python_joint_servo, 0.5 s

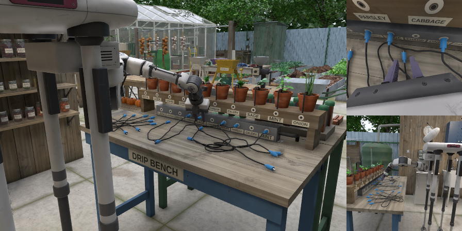R joints -51 105 101 116 -67 -72 -92, 787 0 67, 47 18 -86, 35 -94 0, 30. Torso joints 611. Base. Camera -272 -782 438, 71 65 -26, 67 -74 -1
arm.servo_j([-0.890, 1.825, 1.769, 2.017, -1.167, -1.258, -1.607])
arm.gripper.move(0.030)
torso.move(0.611)
base.move(0.000, 0.000, 0.000)

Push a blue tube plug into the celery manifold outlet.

arm.servo_j([-0.864, 1.811, 1.766, 1.970, -1.171, -1.220, -1.511])
arm.gripper.move(0.000)
